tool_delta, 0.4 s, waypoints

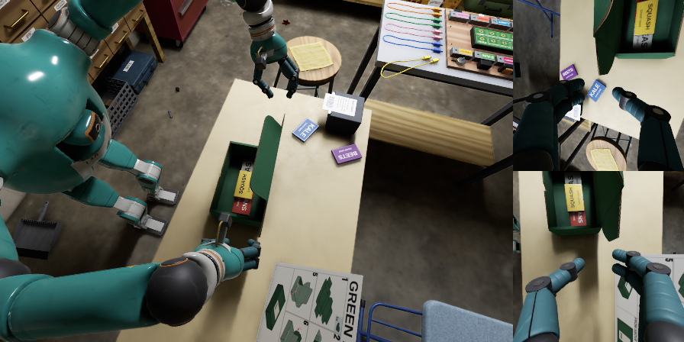R -40 543 73, 23 91 34, 96 -15 -24, 39, tips 0 -29 145, 12 28 147, -12 28 146. L 65 510 472, 31 90 -30, -90 38 20, 39, tips 0 29 146, 12 -28 146, -12 -28 147. Base. Camera 769, 0 91 42, 100 0 0

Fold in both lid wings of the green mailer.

R511521517499499500499t500500500i500500500m500500500 L490493528475517496501t500500500i500500500m500499500 B500500500
